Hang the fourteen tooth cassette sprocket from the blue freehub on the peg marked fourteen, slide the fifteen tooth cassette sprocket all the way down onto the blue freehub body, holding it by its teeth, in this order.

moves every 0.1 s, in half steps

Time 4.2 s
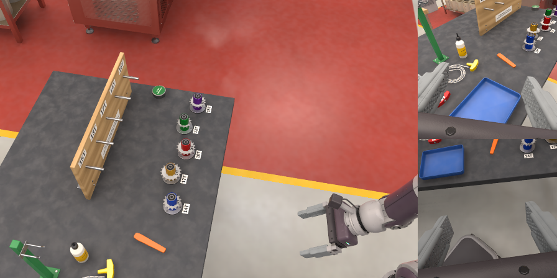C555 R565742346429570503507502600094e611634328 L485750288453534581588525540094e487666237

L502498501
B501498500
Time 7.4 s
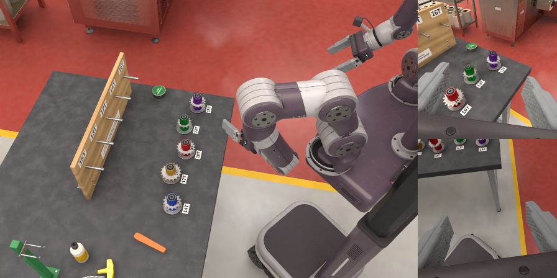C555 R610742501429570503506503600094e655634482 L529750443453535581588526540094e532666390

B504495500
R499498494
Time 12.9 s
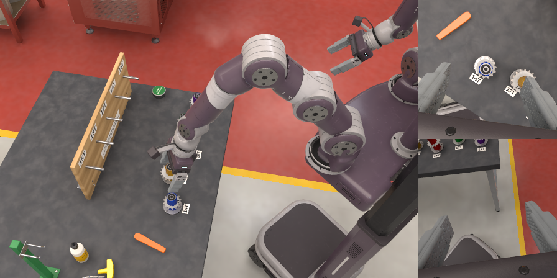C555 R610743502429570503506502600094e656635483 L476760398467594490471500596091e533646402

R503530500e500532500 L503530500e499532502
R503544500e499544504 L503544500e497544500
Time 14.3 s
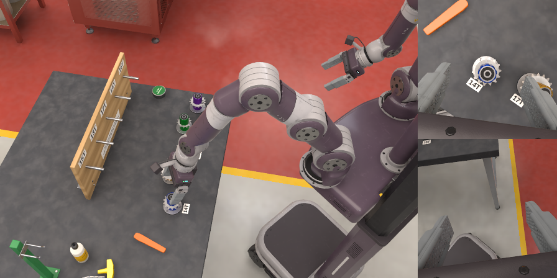C555 R610762502429570503506502600094e656654483 L476779398467594490471500596091e533666402

L500530500
L497550500499500502500
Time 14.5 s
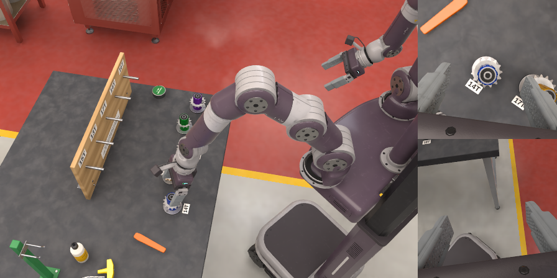C555 R610762502429570503506502600094e656654483 L476784398468594490471500596091e531668402

L494566501499502502494
L496574502499502502500
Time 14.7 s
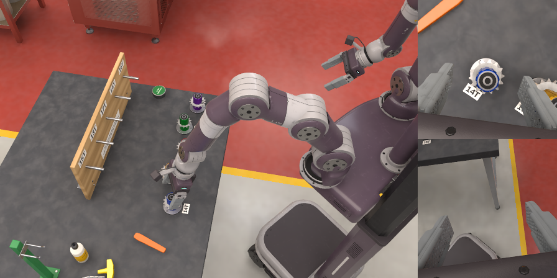C555 R610762502429570503506502600094e656654483 L475792398468594490472500596085e528675403

L497572500499500502490
L500562500
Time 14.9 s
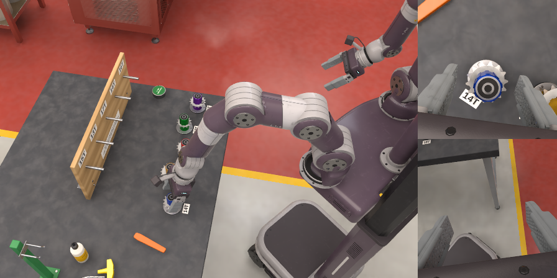C555 R610762502429571503506502600094e656654483 L475800398468594490472501596075e526682403

L502550501500500503495
L502536501
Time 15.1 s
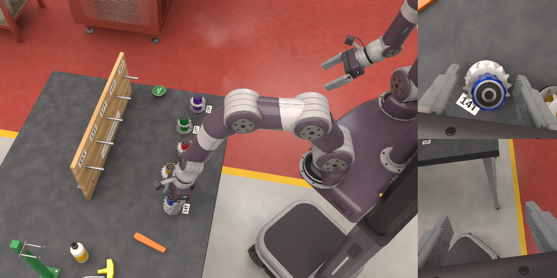C555 R610762502429571503506502600094e656654483 L475806398467594490472500596070e526688403

L503524500
L503512500500500500500
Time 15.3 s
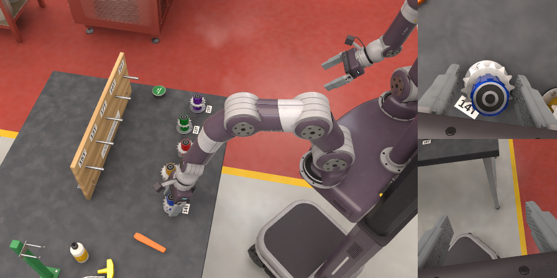C555 R610762502429571503506502600094e656654483 L475808398467594490472500596070e526691403

hold
hold
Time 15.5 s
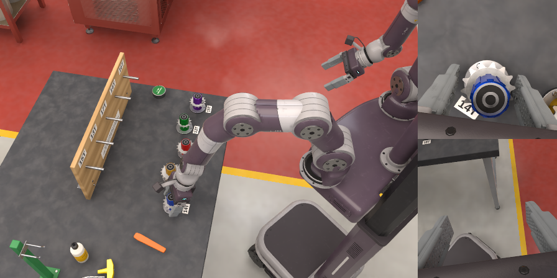C555 R610762502429570503506502600094e656654483 L475808398467594490472500596070e526692403

L500496500500500500460
L500496500500500500460
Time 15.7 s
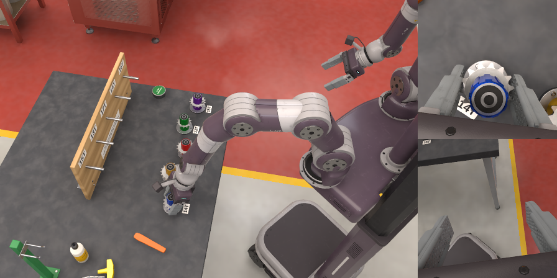C555 R610762502429570503506502600094e656654483 L475808398467594490472500596059e526692403

L504498498500500500460
L501498498500500500490
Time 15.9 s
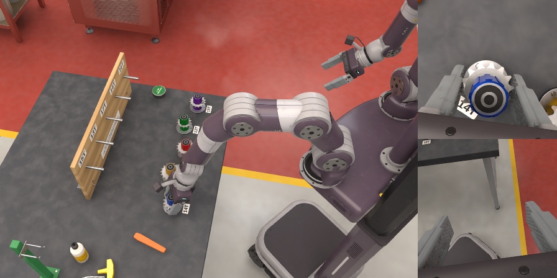C555 R610762502429571503506502600094e656654483 L475808398467594490472500596059e526692403

L501498498500500500490
L501498498500500500490
hold
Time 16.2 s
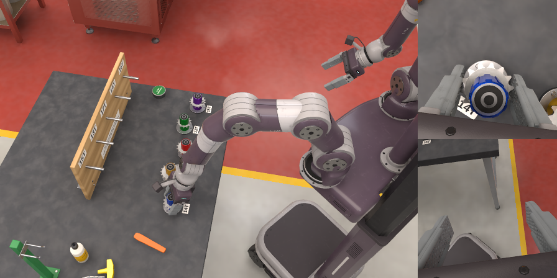C555 R610762502429570503506502600094e656654483 L475808398468594490472500596059e525692403

hold
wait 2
L501486498
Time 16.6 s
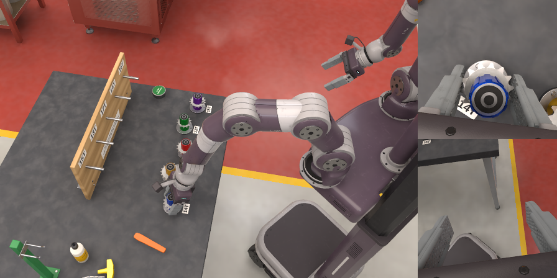C555 R610762502429570503506502600094e656654483 L475808398468594490472500596059e525692403

L503472500
L503462500
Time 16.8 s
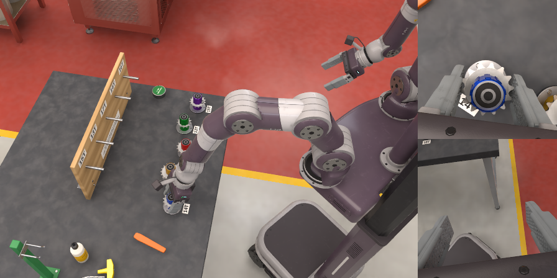C555 R609762502429571503506502600094e656654483 L475804398467594490472500596059e526689403

L503454500
L503446500
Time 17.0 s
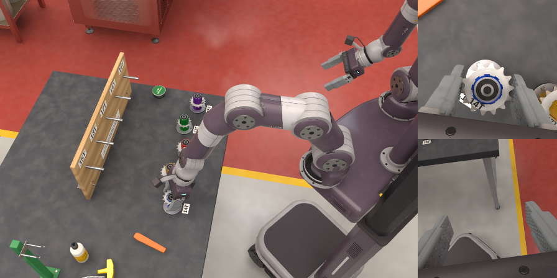C555 R609762502429570503506502600094e656654483 L475799398467594490472500596059e526685403

L501438506500502503500
L490432527500504510500
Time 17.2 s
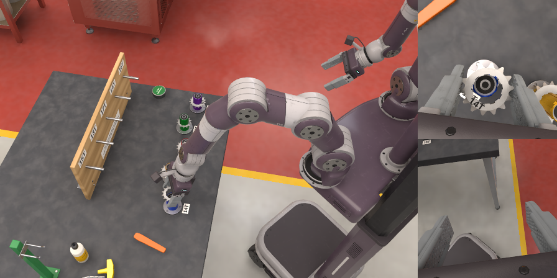C555 R609762502429571503506502600094e656654483 L474792399465593491473500596059e528679403

L479432552498506516500
L470454577496510525500
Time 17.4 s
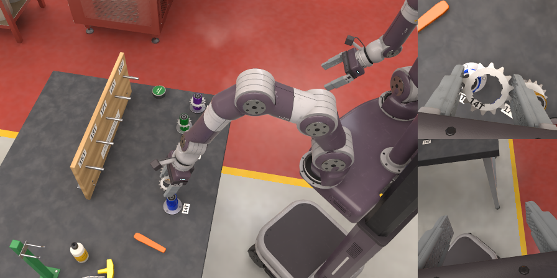C555 R610762502429571503506502600094e656654483 L471785406459590490475499597059e532675406

L461476596499514532500
L458488603499516534500
